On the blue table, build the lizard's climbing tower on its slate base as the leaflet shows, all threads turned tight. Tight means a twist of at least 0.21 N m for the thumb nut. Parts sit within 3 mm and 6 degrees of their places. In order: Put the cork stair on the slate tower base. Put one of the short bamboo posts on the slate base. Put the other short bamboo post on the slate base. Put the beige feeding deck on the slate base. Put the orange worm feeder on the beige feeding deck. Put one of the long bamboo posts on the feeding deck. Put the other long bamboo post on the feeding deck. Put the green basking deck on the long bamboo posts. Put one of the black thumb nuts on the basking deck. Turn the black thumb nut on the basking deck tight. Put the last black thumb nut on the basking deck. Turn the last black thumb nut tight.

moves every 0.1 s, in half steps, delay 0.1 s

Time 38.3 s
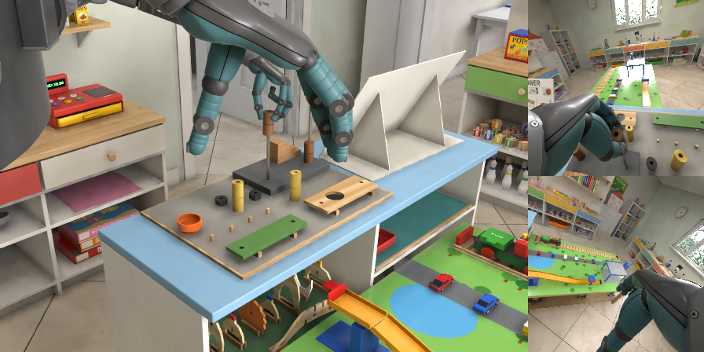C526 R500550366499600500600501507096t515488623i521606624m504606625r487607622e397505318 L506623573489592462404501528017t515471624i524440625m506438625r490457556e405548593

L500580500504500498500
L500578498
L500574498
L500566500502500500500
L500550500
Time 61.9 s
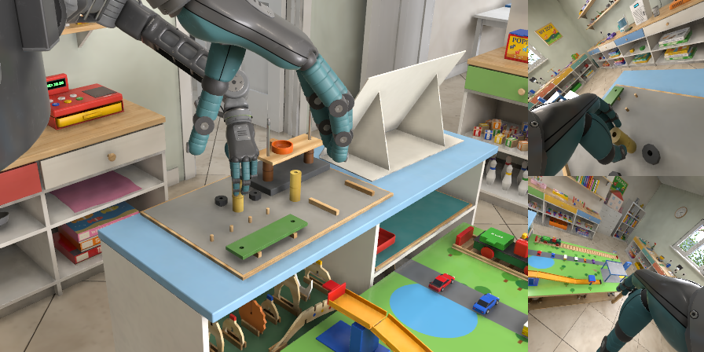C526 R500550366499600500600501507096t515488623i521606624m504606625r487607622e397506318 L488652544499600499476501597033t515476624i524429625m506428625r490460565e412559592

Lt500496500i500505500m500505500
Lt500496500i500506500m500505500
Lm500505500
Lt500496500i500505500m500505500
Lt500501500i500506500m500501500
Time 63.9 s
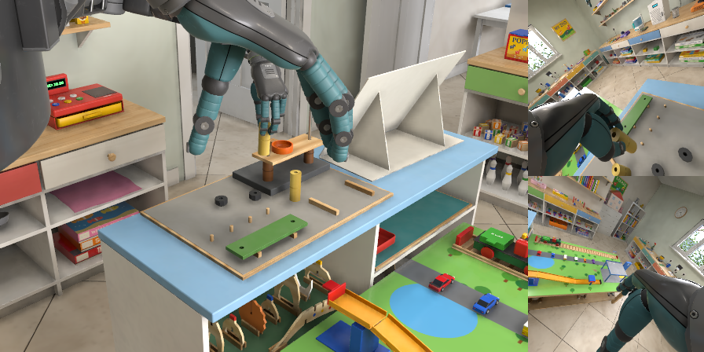C526 R500550366499600500600501507096t515488623i521606624m504606625r487607622e397506318 L504617551499600499466500594018t515470624i524439625m506437625r490458557e413553592

L506420576500484500500
L492430578500486500500
L488462568500490500500
L490498552500492500500
L494522526t500488497m500507497r500499500
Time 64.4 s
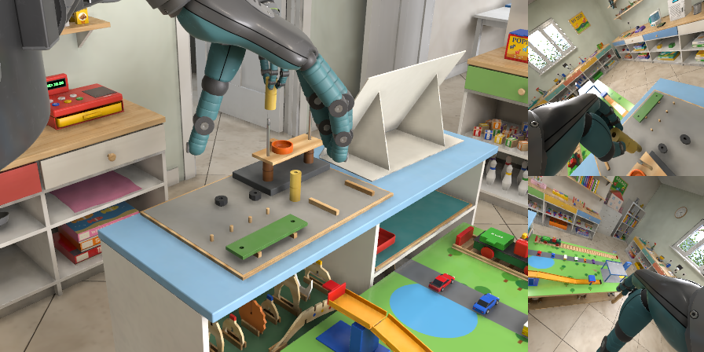C526 R500550367499600500600501507096t515488623i521606624m504606625r487607622e397505318 L506598570499600499454500589018t515470624i524439625m506437625r490458556e409548593

L498528510
L500520500502500500500
hold
L500500500
Lt501487496i499506498
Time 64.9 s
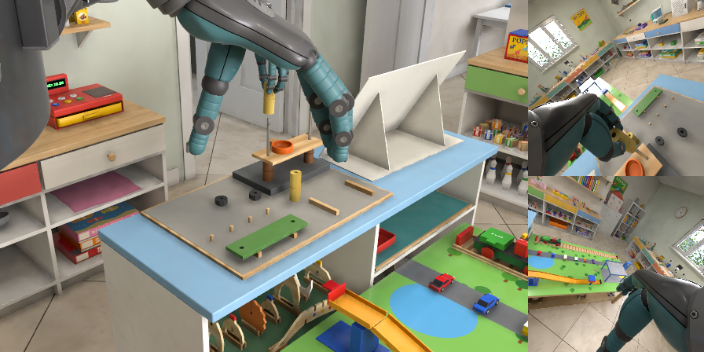C526 R500550366499600500600501507096t515488623i521606624m504606625r487607622e397505318 L505603573499600500452500588018t515470624i524439625m506437625r490457556e408548593

hold
L500510500502500498500
L500522500502500496500
L498530500
L498530498
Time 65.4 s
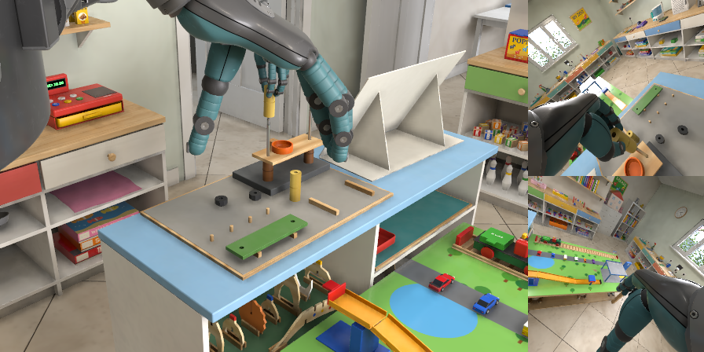C526 R500550366499600500600501507096t515488623i521606624m504606625r487607622e397505318 L505606573501600501452500588017t515470624i524439625m506437625r490457556e408548593

L500530498
L500528500
L500518500
L500508500
hold
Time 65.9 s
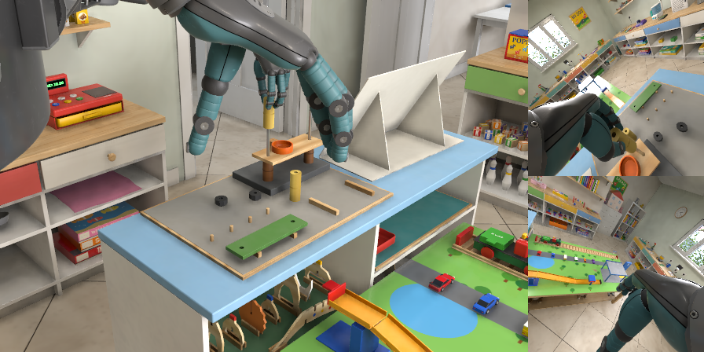C526 R500550366499600500600501507096t515488623i521606624m504606625r487607622e397505318 L505612573501600500452500588017t515470624i524439625m506437625r490457556e409549593

hold
L500532502
L500566502
L498580500
L500570498500500498500
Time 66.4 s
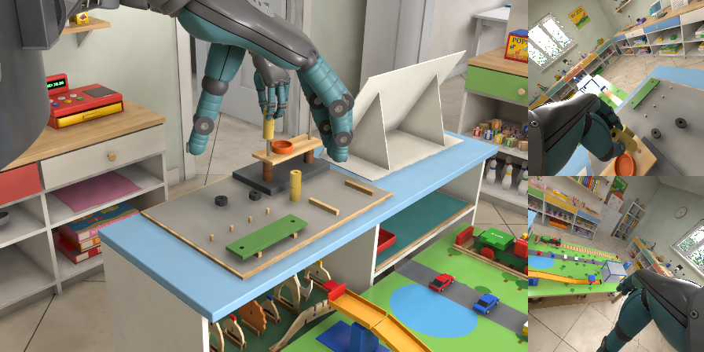C526 R500550366499600500600501507096t515488623i521606624m504606625r487607622e397505318 L505621573501600500452500588017t515470624i524439625m506437625r490457556e410550593

L500550500
L500532500
L500516502
hold
hold
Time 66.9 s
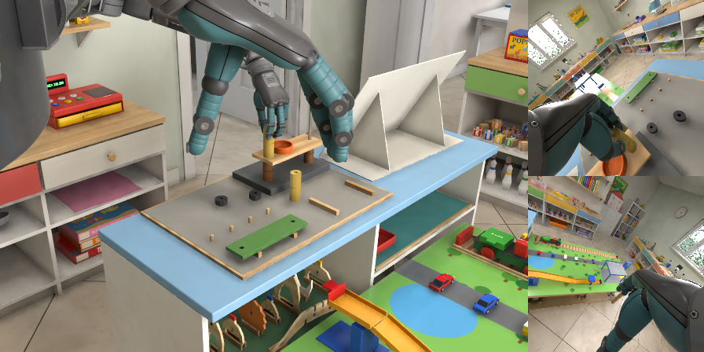C526 R500550366499600500600501507096t515488623i521606624m504606625r487607622e397505318 L505631573502600500452501588018t515470624i524439625m506437625r490457556e412554592

Lt501490498i499505499m500505499
L500500500t500497499i500502499m500502499
Lt500501500i500499500m500499500
Lt500503500i500497500m500497500
Lt500505500i500495500m500495500
Lt500512500i500486500m500488500r500502504
Lt500509500i500489500m500490500r500501505
Lt500505500m500494500r500501505
Li499498500r500501506
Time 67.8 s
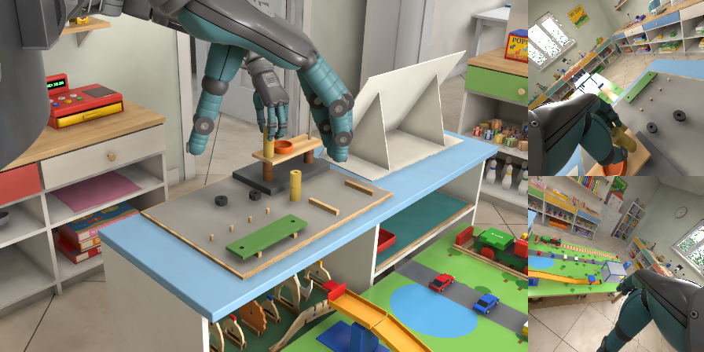C526 R500550366499600500600501507096t515488623i521606624m504606625r487607622e397505318 L505631573502600500452500588040t515481624i524426625m506426625r490458559e412554592

hold
L502496500r500501504
L514480502500502500500
L532468502500506500500
L562486504500514502500
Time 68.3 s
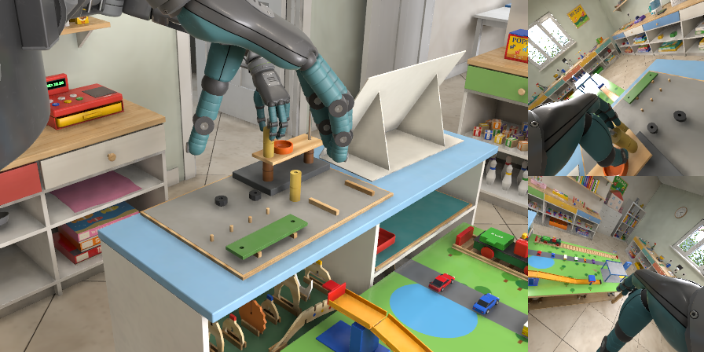C526 R500550366499600500600501507096t515488623i521606624m504606625r487607622e397505318 L506629573502600500453500588042t515482624i523425625m506424625r490460565e412554592

L584516495500520502500e600552471
L572536462498524502500e592546467
L542540430500526502500e564540470
L509546418500522502500e534530480
L496546428500516500500
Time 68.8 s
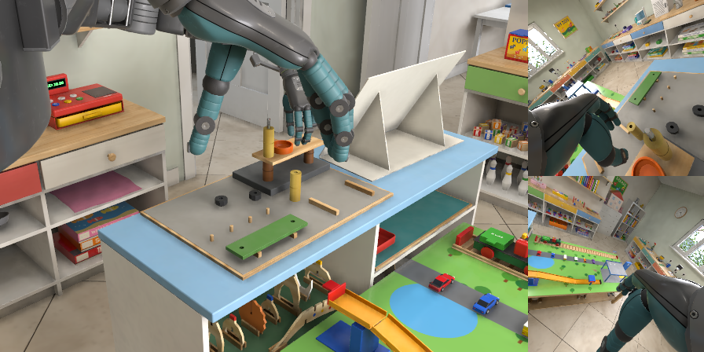C526 R500550366499600500600501507096t515488623i521606624m504606625r487607622e397506318 L522633567500600499469501595042t515482624i523425625m506424625r490460566e431565586

L494530458
hold
L500500498500500500500
hold
L500504500
